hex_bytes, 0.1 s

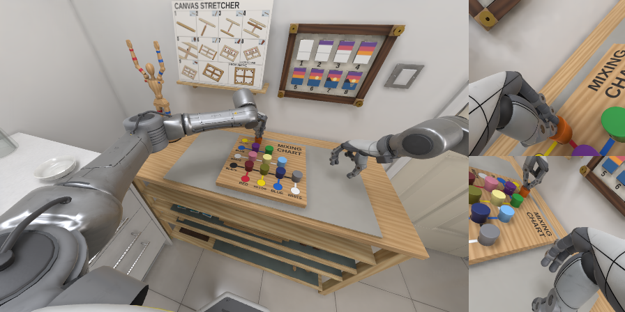R 386 415 398, -1 100 3, -30 -3 95, 50, tips 13 18 134, 26 84 135, 7 84 135, -11 43 71. L 118 448 656, 2 100 2, -61 3 -79, 0, tips 18 -44 134, 26 -55 135, 7 -54 134, -11 -44 66. Base. Camera 532, 0 67 74, 100 0 0

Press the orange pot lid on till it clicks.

8008008008008008008388008008008008008008008008008008008007FF7FE817800800800FFF8077D77F37FA8127FA7FA8137F58007FB7E6800800800
